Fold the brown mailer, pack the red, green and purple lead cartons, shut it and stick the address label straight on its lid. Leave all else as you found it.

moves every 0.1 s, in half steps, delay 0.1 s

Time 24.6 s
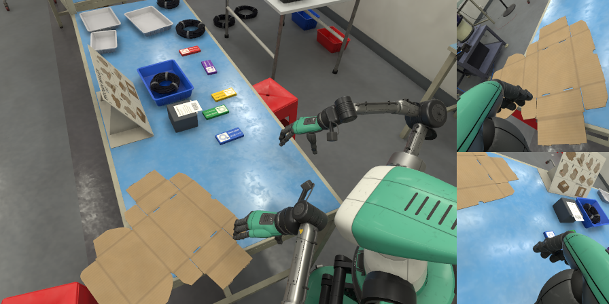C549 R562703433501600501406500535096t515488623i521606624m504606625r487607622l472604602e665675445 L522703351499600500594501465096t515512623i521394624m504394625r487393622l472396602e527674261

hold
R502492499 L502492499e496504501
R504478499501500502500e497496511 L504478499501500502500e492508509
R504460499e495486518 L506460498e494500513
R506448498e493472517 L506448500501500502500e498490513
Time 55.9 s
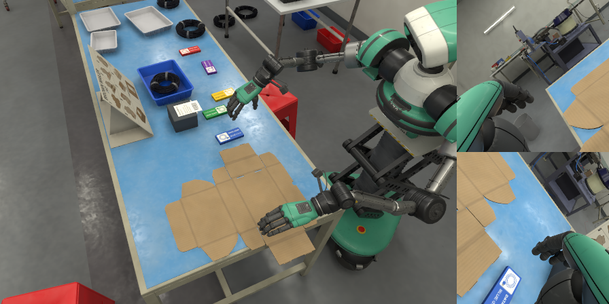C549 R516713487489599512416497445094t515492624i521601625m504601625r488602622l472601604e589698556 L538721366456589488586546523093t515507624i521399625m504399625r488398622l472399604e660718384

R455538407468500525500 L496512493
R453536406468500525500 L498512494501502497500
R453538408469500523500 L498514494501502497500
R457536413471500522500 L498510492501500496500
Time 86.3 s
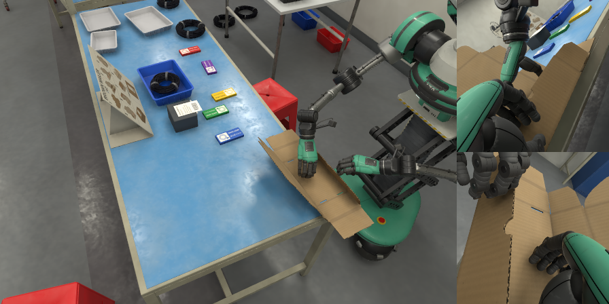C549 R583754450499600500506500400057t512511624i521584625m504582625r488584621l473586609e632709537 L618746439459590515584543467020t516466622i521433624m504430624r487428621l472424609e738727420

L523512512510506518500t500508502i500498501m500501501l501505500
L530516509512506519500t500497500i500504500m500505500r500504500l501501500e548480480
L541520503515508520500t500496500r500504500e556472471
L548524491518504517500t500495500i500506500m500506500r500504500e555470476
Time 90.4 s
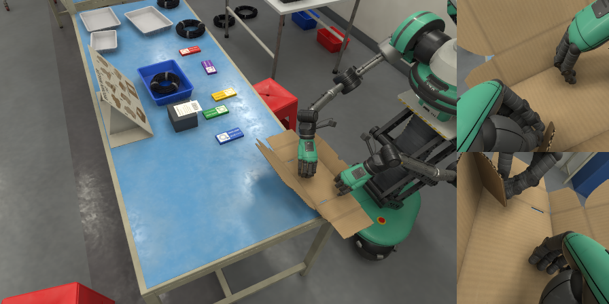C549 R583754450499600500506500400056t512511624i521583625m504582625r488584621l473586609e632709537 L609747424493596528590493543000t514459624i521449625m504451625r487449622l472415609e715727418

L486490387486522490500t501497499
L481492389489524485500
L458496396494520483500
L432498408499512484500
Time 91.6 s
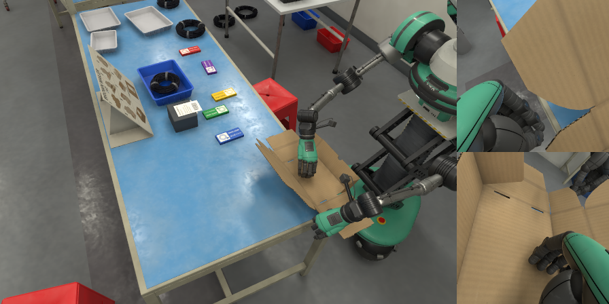C549 R583754450499600500506500400056t512511624i521583625m504582625r488584621l473586609e632709537 L581746384503593536593484534000t514459624i521449625m504451625r487449622l472415609e681701405

L528510533533484512500
L550506543535490510500
L563506557523496512500t501499499i500503499
L559514578504500513500
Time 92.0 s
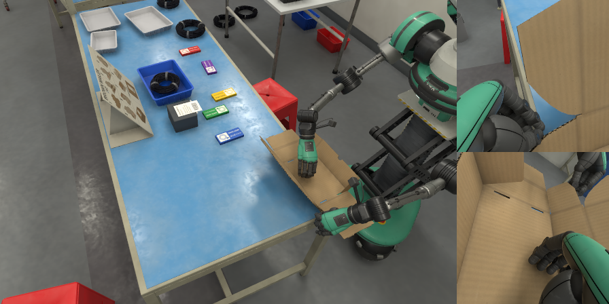C549 R583754450499600500506500400056t512511624i521583625m504582625r488584621l473586609e632709537 L584746391486581557588485544000t514457623i521448626m504450625r487449622l472415609e690711407

L532500586488502516500
L503496594477502512500
L475500586469502502500t502493498i499506498m501502499e506512519
L456504573466504492500t501498500i500503499m501500500e473492500
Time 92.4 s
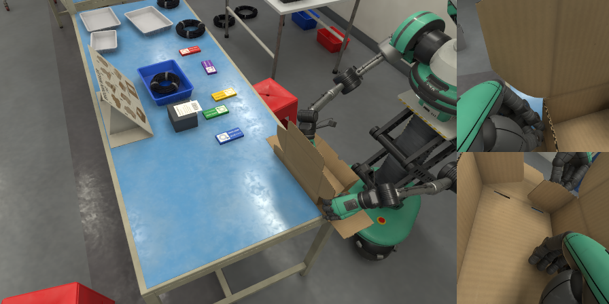C549 R583754450499600500506500400057t512510624i521583625m504582625r488584621l473586609e632709537 L592747406478583552589496545000t515459623i521449626m504451625r487449622l472415609e705723415

L443508550466502486500e445474486
L440508534470500486500e436466491
L459506515480500492500
L488498508492504496500i499502499
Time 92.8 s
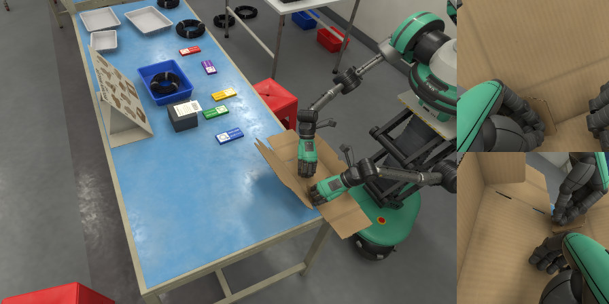C549 R583754450499600500506500400057t512511624i521583625m504582625r488584621l473586609e632710537 L583748417485594531589500545000t515459624i522449625m505451625r487449622l471415610e696719414

L524478509496516499500
L550458511494530500500r500499500
L559448506492538501500t500506500i500493501m499491501r500491501l504499500
L556452497490538501500t500522501i501478502m499476502r499478502l502498500
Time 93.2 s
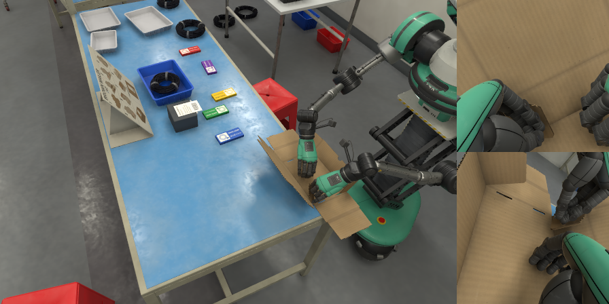C549 R582754450499600500506500400057t513510624i520583625m504582625r488584621l473586609e632709537 L584746418488596527592500539000t515459624i521449625m505450625r487449622l469415609e697718412

L551454488489538504500t500529501i502469501m499467500r500470500l501498500
L548458485489538506500t500527500i500478499m500475499r500478500
L551462481490538509500t500515499i499485498m500486498r500490499
L558474479492536513500r501493499
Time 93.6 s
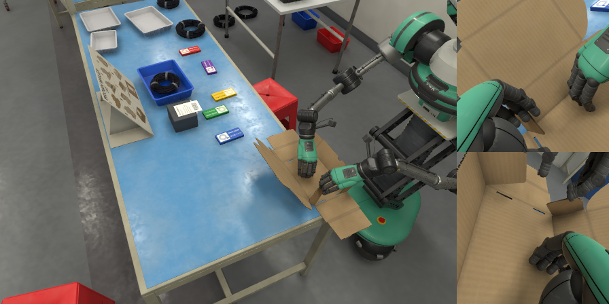C549 R582754450499600500506500400057t513511624i520583625m504582625r488584621l473586609e632709537 L597734417492597521599506510049t515485625i522422627m504420626r487421623l472412609e705716403

L574496476494532519500m500498500
L587516476497528524500
L595532475499526528500
L599538474499526528500e639490501
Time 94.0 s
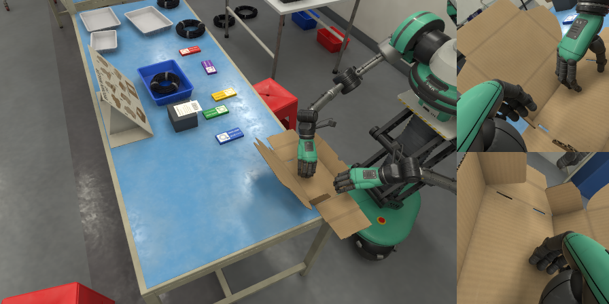C549 R582754450499600500506500400057t513511624i520583625m504582625r488584621l473586609e632709537 L612732412484597518597519487062t515492624i521415625m504415625r488414622l473412609e723716396

L601540474499524528500e633484514
L599540474499524530500e622482526
L596542473499524530500e605486539
L593546474499522530500e584498557
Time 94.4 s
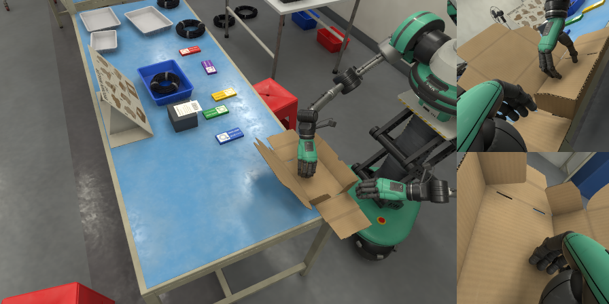C549 R582754450499600500506500400057t513511624i520583625m504582625r488584621l473586609e632709537 L632740407467592521587538470062t515492624i521415625m504415625r488414622l473412609e750713399

L575558478502514533500
L554572485507506534500
L527582493511498534500
L507588502513494534500
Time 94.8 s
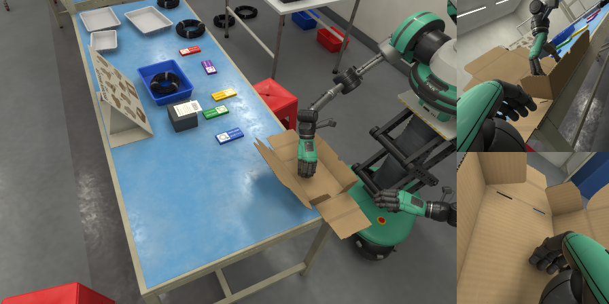C549 R582754450499600500506500400057t512511624i520583625m504582625r488584621l473586609e632709537 L647751404449582527572558462062t515492624i521415625m504415625r488414622l473412609e762716413

L496592506515490533500
L494592506516490530500
L488592502516490529500
L478586497513490527500
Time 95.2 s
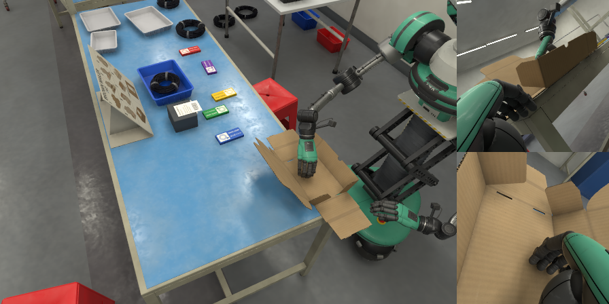C549 R582754450499600500506500400057t513511624i520583625m504582625r488584621l473586609e632709537 L647768405429563532557578474062t515492624i521415625m504415625r488414622l473412609e752726428

L455558483508494518500
L438528472
L452510476
hold
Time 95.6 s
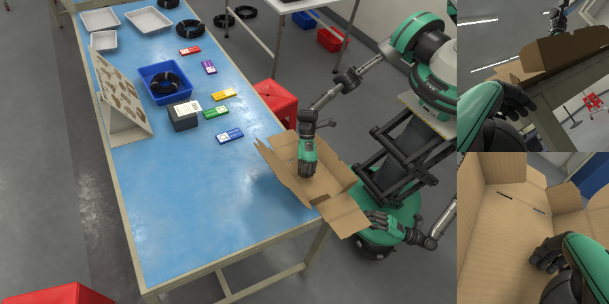C549 R582754450499600500506500400057t513511624i520583625m504582625r488584621l473586609e632709537 L638780402419549533545587482062t515492624i521415625m504415625r488414622l473412609e733730427

L497502499499498498500
hold
hold
hold
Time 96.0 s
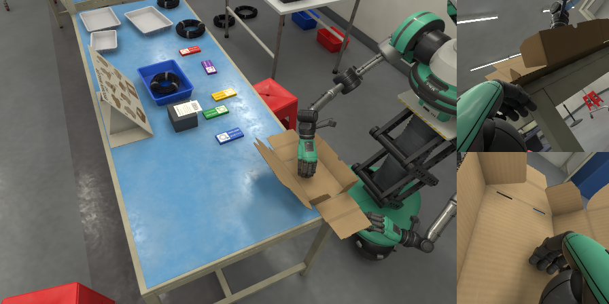C549 R582754450499600500506500400057t513511624i520583625m504582625r488584621l473586609e632709537 L636780401419550532546587482062t515492624i521415625m504415625r488414622l473412609e731730426

hold
L499504498
hold
hold
hold
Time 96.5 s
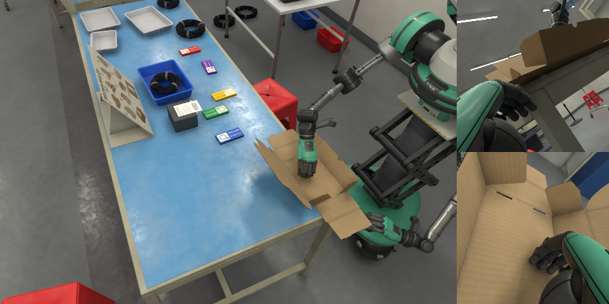C549 R582754450499600500506500400057t513510624i520583625m504582625r488584621l473586609e632709537 L636780401419550532546587482062t515492624i521415625m504415625r488414622l473412609e731730425

L495470497500502500500e523498499
L492440496
L491426497500504500500
L488430495
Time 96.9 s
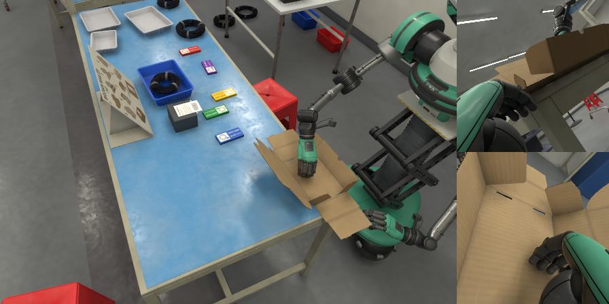C549 R582754450499600500506500400057t513510624i520583625m504582625r488584621l473586609e632710537 L636772401420550533546587481062t515492624i521415625m504415625r488414622l473412609e735729425

L474444485
L460458479501502497500
L449456485498502494500m500498500
L445450499496500487500
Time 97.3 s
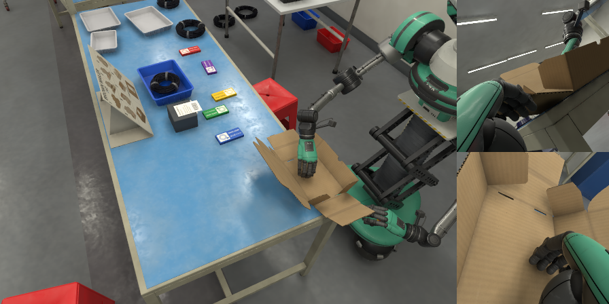C549 R582754450499600500506500400057t512511624i520583625m504582625r488584621l473586609e632710537 L630761398421551534547586480061t515492624i521415625m504416625r488414622l473412609e737729424

L450444522490500476500e522488472
L459440543487500466500m499498500
L465452555484500465500
L467468559484500465500i500498500m499500500
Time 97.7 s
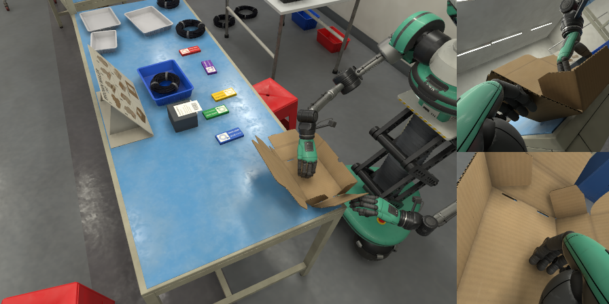C549 R582754450499600500506500400057t512511624i520583625m504582625r488584621l473586609e632709537 L621750403432567530562574474062t515492624i521416625m504414625r488414622l473412609e740726418

L467484561486500464500m500501500
L477488558487500466500
L524490534490504476500i501497500
L575488509494510487500
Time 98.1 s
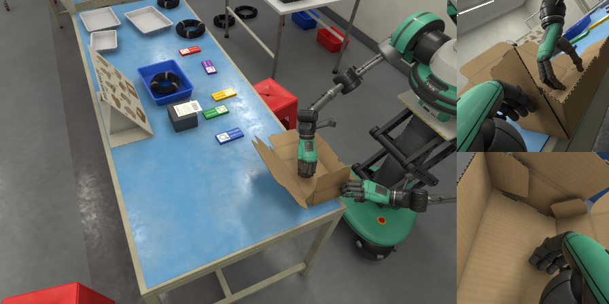C549 R582754450499600500506500400057t512511624i520583625m504582625r488584621l473586609e632709537 L617747414450584521577554467061t515492624i519417625m503414625r488414622l473412609e741720405

L606490495498512492500
L603484492498512492500
L575464490496514487500i500501500
L537442492492518482500t500498500i500503500m500502500r500502500l500502500
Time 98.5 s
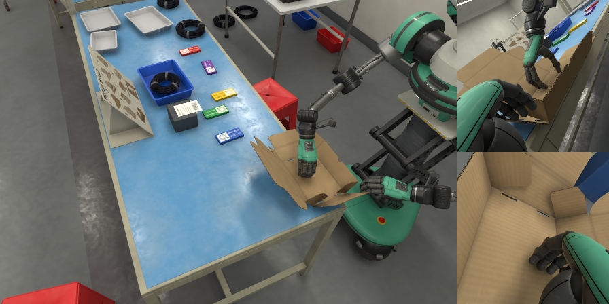C549 R582754450499600500506500400057t512511624i520583625m504582625r488584621l473586609e632710537 L635744414456587522578549460063t515492624i521413625m504415625r488414622l473412609e757712401

L492420496489518478500t500495500i500502500m500501500
R504522507t503505500i501498500m500498500r500493500l500493500 L457412497486518477500t501488500i500505500m501503500e418464422
R503492510t504516499i501492500m500495500 L436422504486516475500t500497500i500502500m500501500e384494447
R502454514499498496500t505529495i500485499m500492499 L425440510484514478500t500504500i499500500l500499500e362526482
